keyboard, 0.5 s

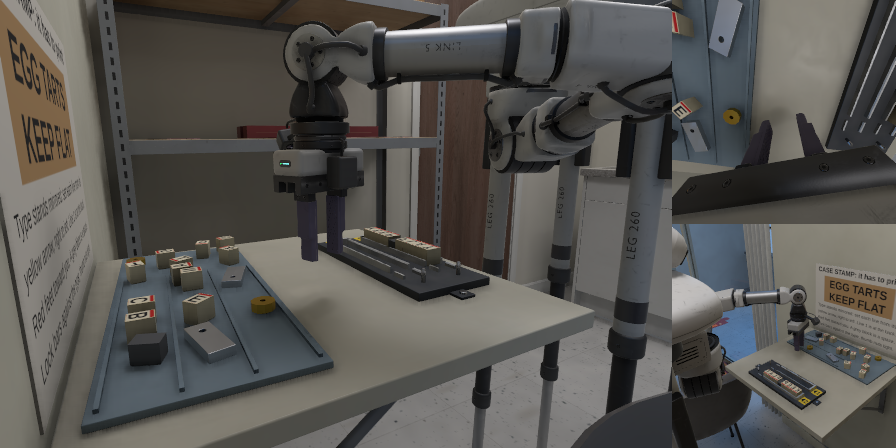R -19 126 484, 0 100 1, 67 0 74, 35. Base. Camera 194, 0 20 98, 100 2 0

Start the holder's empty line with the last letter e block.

> a103 f3 s64 q13
